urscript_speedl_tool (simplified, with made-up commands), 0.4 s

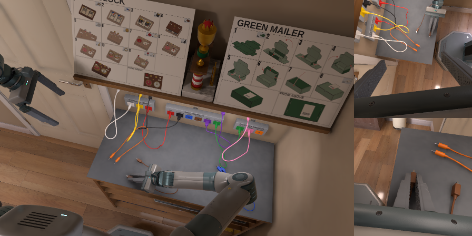R -181 1268 410, -77 60 22, 27 0 96, 12. L -419 796 525, 43 90 3, 8 0 -100, 128. Base. Camera 1285, 4 85 52, 100 -4 0

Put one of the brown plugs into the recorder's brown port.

right: speedl(in_tool([0.044, 0.001, -0.041, -0.03, -0.01, -0.04]), a=5)
right: rq_move(255)
left: speedl(in_tool([0.000, 0.000, 0.000, 0.00, 0.00, 0.00]), a=5)
left: rq_move(0)
set_base([0.000, 0.000, 0.000])
